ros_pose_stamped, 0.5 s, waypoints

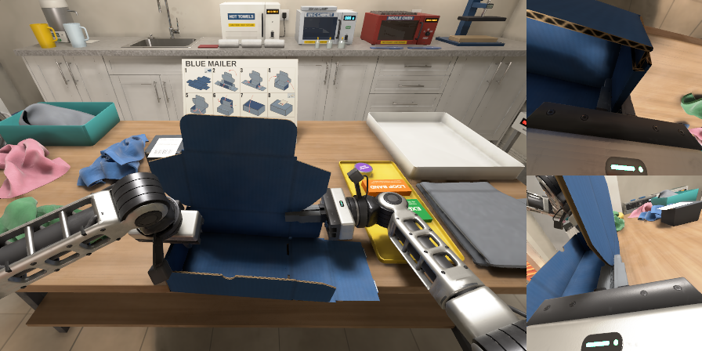R 517 -58 877, 1 100 -8, 100 -1 0, 3. L 469 167 846, 40 0 -92, 4 100 1, 10. Base. Camera 127 0 1270, 80 0 -59, 0 -100 0
right_pose: {position: {x: 0.5166, y: -0.0579, z: 0.8774}, orientation: {x: -0.523, y: -0.516, z: -0.482, w: 0.478}}
right_gripper: {position: 0.0029}
left_pose: {position: {x: 0.4686, y: 0.1672, z: 0.8457}, orientation: {x: 0.021, y: 0.979, z: 0.002, w: 0.203}}
left_gripper: {position: 0.0102}
base: {forward: 0.0000, left: 0.0000, turn_left: 0.000}

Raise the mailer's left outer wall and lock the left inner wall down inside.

right_pose: {position: {x: 0.5150, y: -0.0570, z: 0.8748}, orientation: {x: -0.526, y: -0.525, z: -0.471, w: 0.476}}
right_gripper: {position: 0.0000}
left_pose: {position: {x: 0.4725, y: 0.1663, z: 0.8097}, orientation: {x: 0.019, y: 0.978, z: -0.002, w: 0.207}}
left_gripper: {position: 0.0080}
base: {forward: 0.0000, left: 0.0001, turn_left: 0.000}
